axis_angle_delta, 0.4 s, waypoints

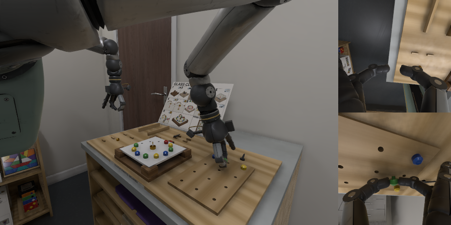R 553 -248 32, 18 -29 -94, 92 38 6, 13, tips 0 -18 129, 23 94 136, 0 13 130, -23 92 138. L 486 324 126, 0 -1 -100, 7 -100 1, 18, tips 0 19 129, 23 -103 129, 0 -17 130, -23 -102 129. Base. Camera 93 -452 303, 69 69 -22, 71 -71 0

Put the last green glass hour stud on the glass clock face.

right position: 0.0 -0.1 -1.0; rotation: -0.54 0.80 0.28 0.1; gripper: 0.0; thumb: 0.0 0.1 -0.1; index: 0.0 0.2 -0.2; middle: 0.0 -0.3 -0.1; ring: 0.0 0.0 0.0
left position: 0.0 0.0 0.0; gripper: 1.8; thumb: 0.0 0.0 0.0; index: 0.0 0.0 0.0; middle: 0.0 0.1 0.0; ring: 0.0 -0.1 -0.1
base: 0.0 0.0 0.0
